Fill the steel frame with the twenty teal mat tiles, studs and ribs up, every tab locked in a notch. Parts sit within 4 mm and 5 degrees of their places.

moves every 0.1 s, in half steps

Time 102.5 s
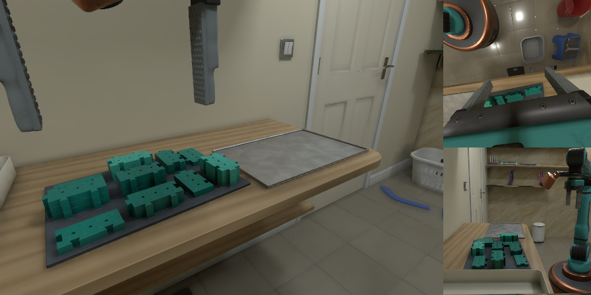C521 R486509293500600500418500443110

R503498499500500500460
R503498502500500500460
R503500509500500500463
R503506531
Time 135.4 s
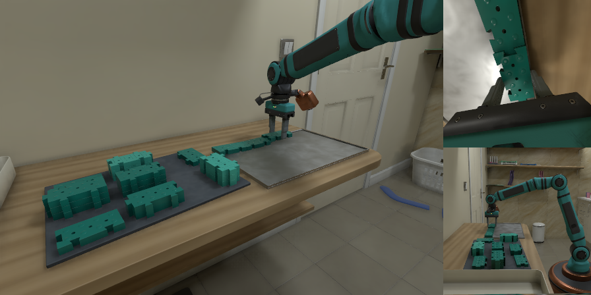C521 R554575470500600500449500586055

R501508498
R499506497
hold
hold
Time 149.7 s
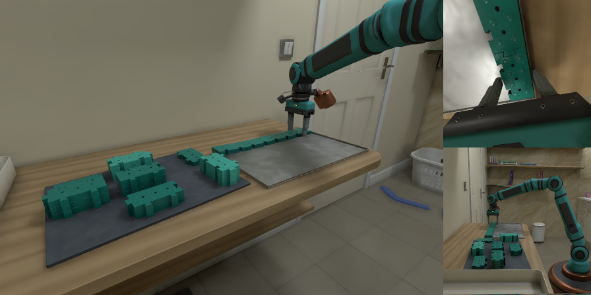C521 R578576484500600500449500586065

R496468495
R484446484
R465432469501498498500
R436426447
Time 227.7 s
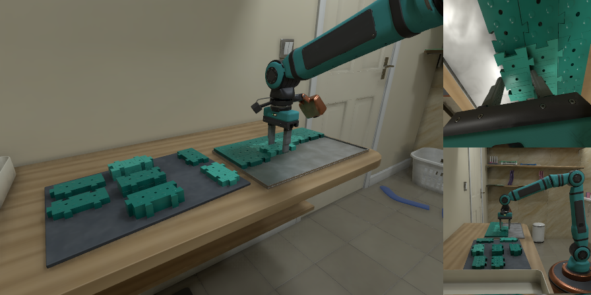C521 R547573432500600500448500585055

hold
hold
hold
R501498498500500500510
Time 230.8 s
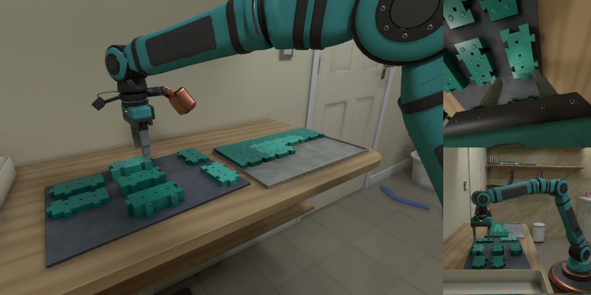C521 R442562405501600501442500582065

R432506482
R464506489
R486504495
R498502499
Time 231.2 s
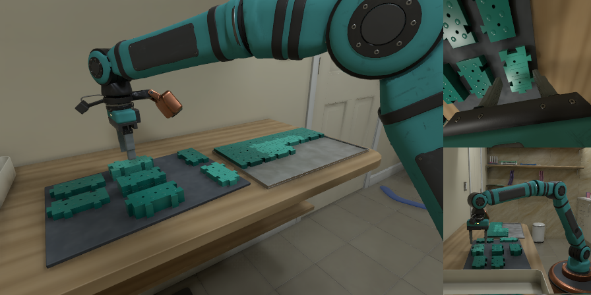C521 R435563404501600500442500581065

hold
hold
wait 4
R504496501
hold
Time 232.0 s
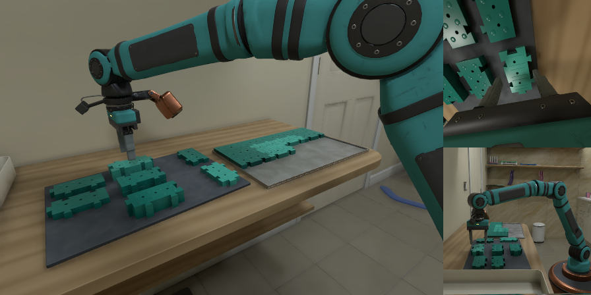C521 R435564404500600500442500581065

hold
hold
R503504500
R504512501
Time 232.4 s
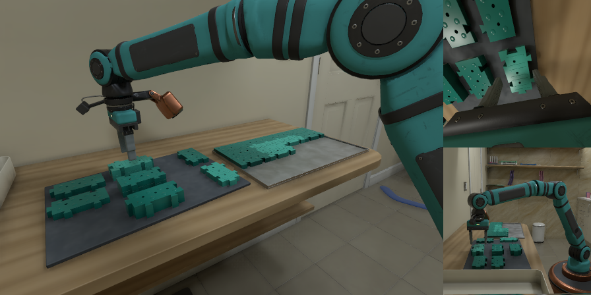C521 R435564404500600500442500581065

R504520501
R503524500
R503524500
R503522500
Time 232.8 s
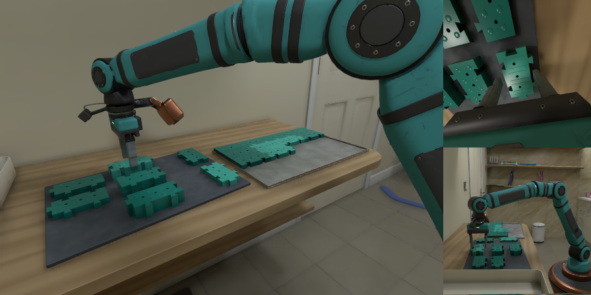C521 R435569404500600500442500581065

R503516500
R503510500
hold
hold
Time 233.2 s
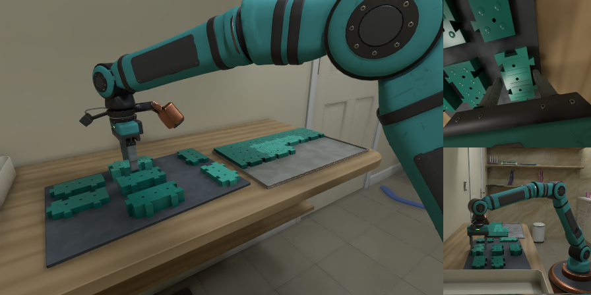C521 R435571404500600500442500581065

hold
R503498500500500500482
hold
hold
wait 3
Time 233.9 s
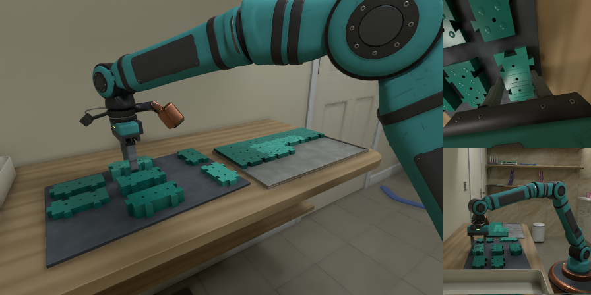C521 R435572404500600500442500581055

R503486500
R506472502
R521456505
R541450512
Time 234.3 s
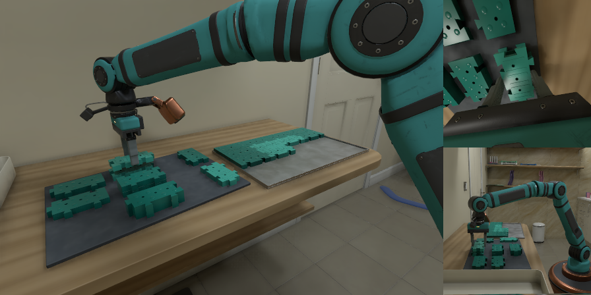C521 R437567404500600500442500581055

R575456522
R604470533500502500500
R627484539
R637492542500504500500
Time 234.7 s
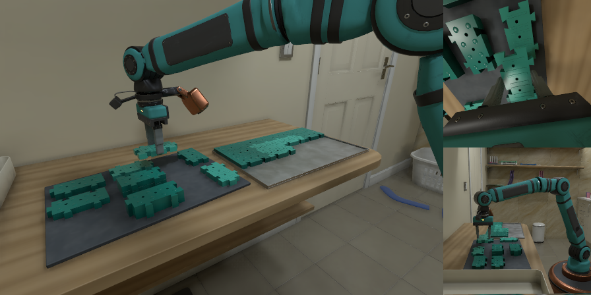C521 R456562410500600500442500582055

R639496542
R641496543
R640496544501502498500
R643496543
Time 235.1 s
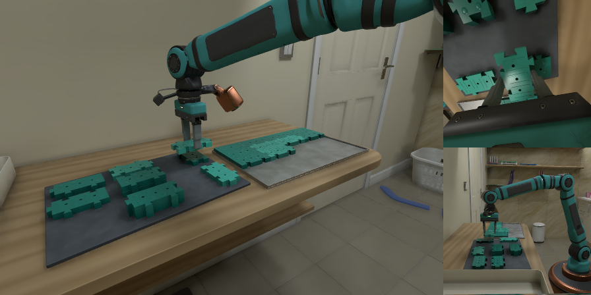C521 R482562418499600500444500583055

R643496543501504498500
R642496544
R641498545
R642498544501502498500
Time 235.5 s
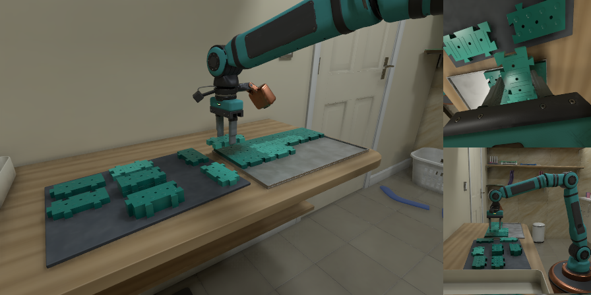C521 R507562426499600500445500584055

R642496543
R641496545501502498500
R641496544501502498500
R641498544501504498500
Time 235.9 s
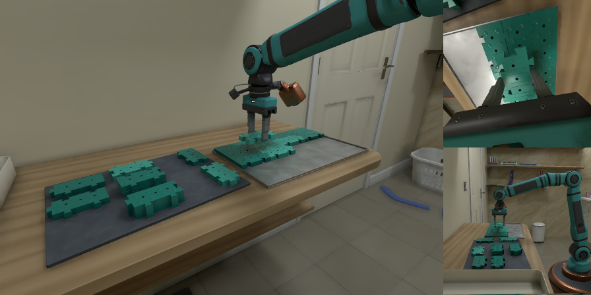C521 R530562434499600500446500584055

R641496544
R640498544
R634506542501502498500
R625514538
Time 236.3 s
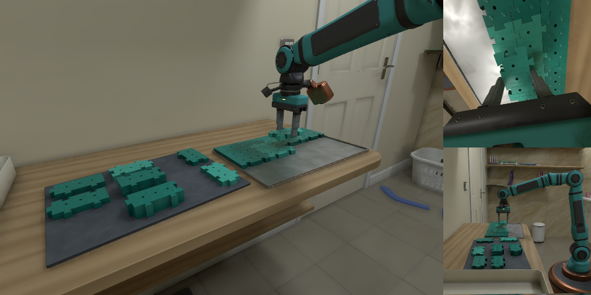C521 R558563443499600500448500585055

R600524529501502498500
R569528522
R537526513
R516520505
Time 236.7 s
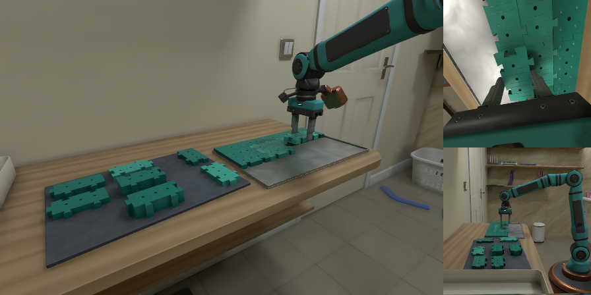C521 R570568446499600500448500585055

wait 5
R501498498
hold
R499500497
hold
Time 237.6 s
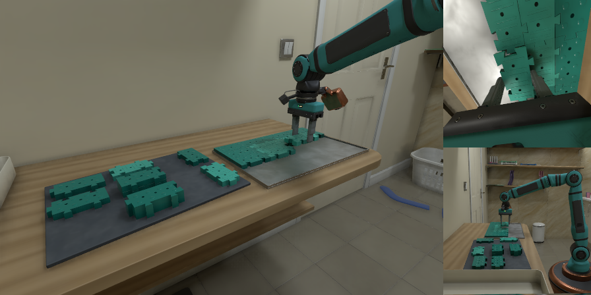C521 R570569446500600500448500585055

hold
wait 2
R499502497
R500506500
R500510500
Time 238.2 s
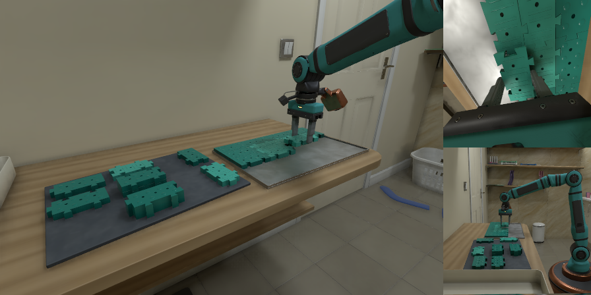C521 R570570446500600500448500585055

R503510499
R501510498
R501508498
R499508497
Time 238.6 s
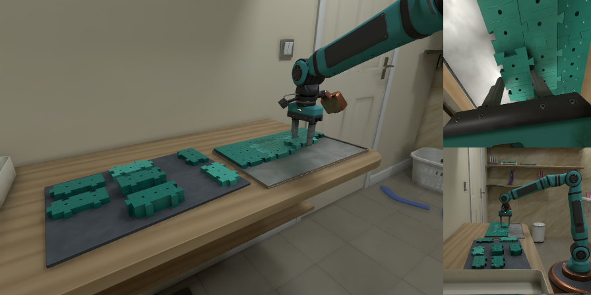C521 R570573447500600500448500585055

R499506497
hold
hold
R501496498500500500490
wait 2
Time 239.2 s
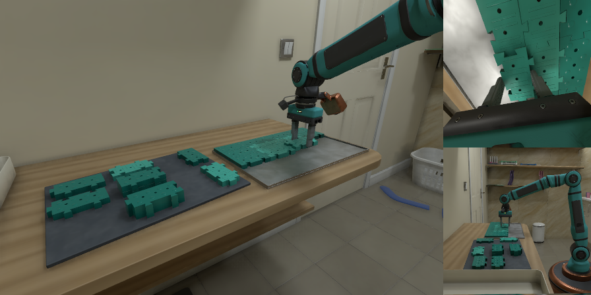C521 R570574447500600500448500585055

hold
R499498497500500500510
hold
hold
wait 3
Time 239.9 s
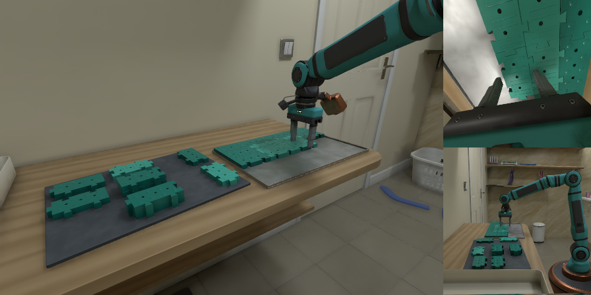C521 R570574447500600500448500585065

R499486497
R497470498500496500500
R481452489500486500500
R463442477500470500500
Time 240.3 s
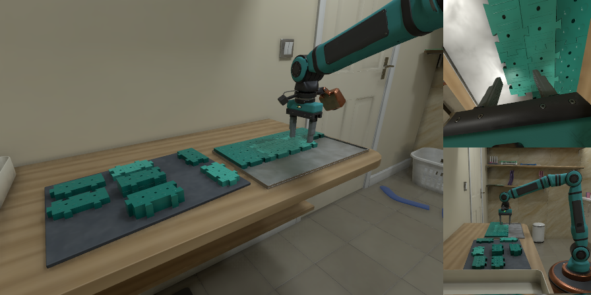C521 R568568446500600500444500583065

R428446460502446501500
R401458445500424500500
R377478434500406500500
R366490429500398500500
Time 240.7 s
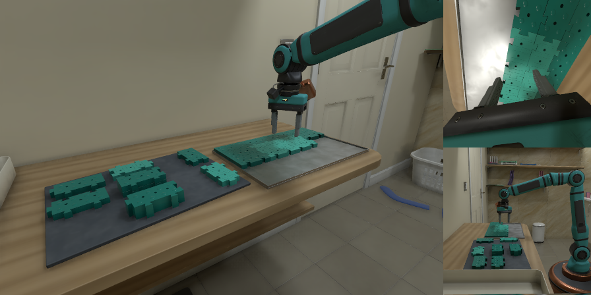C521 R550562436501600500411501546065

R363496426501396502500
R363498425499394503500
R361498426499394502500
R361498426498394502500
